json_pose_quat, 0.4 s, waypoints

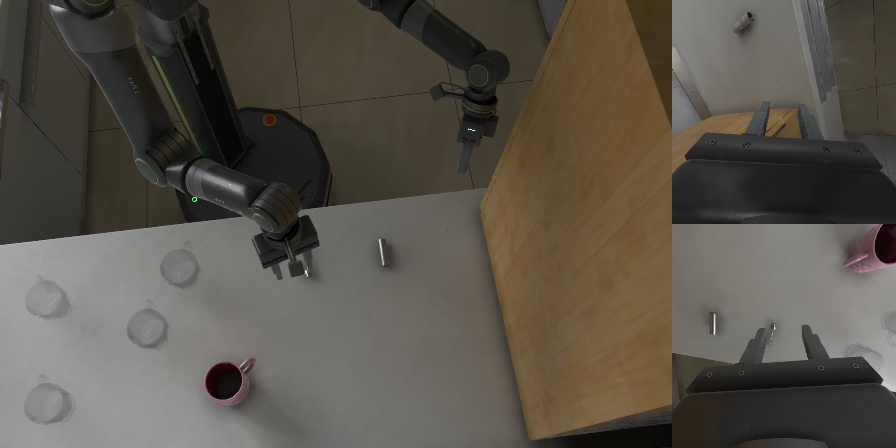R 527 -302 186, 14 -11 -98, -46 -89 3, 51. L 650 111 139, 21 -46 -86, -28 82 -50, 40. Camera 868 -528 1359, -26 27 -93, 78 62 -4
{"right": {"position": [0.527, -0.302, 0.186], "rotation": [0.036, 0.968, -0.235, 0.079], "gripper": 0.051}, "left": {"position": [0.650, 0.111, 0.139], "rotation": [0.064, -0.166, 0.951, -0.254], "gripper": 0.040}}

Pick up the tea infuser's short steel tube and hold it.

{"right": {"position": [0.575, -0.163, 0.120], "rotation": [0.049, 0.932, -0.339, 0.120]}, "left": {"position": [0.656, 0.036, 0.120], "rotation": [0.106, -0.261, 0.870, -0.405]}}
